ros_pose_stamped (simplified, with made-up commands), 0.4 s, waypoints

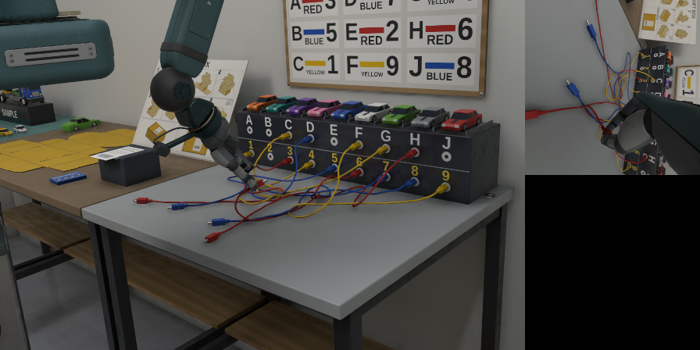R 392 36 87, 42 -47 -77, 52 83 -23, 0, tips 14 36 124, 16 58 125, 7 45 63. Base. Camera -28 -909 407, 41 87 -28, 89 -44 -7
pose: {position: {x: 0.3920, y: 0.0363, z: 0.0874}, orientation: {x: 0.225, y: 0.914, z: -0.191, w: 0.277}}
gripper: {position: 0.0001}
thumb: {thumb_x: 0.0144, thumb_y: 0.0362, thumb_z: 0.1240}
index: {index_x: 0.0158, index_y: 0.0578, index_z: 0.1253}
middle: {middle_x: 0.0069, middle_y: 0.0449, middle_z: 0.0630}
base: {forward: 0.0000, left: 0.0000, turn_left: 0.000}

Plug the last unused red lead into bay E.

pose: {position: {x: 0.4660, y: 0.0839, z: 0.1118}, orientation: {x: 0.060, y: 0.938, z: -0.247, w: 0.235}}
gripper: {position: 0.0000}
thumb: {thumb_x: 0.0189, thumb_y: 0.0606, thumb_z: 0.1134}
index: {index_x: 0.0206, index_y: 0.0342, index_z: 0.1144}
middle: {middle_x: 0.0067, middle_y: 0.0450, middle_z: 0.0644}
base: {forward: 0.0001, left: 0.0000, turn_left: 0.001}
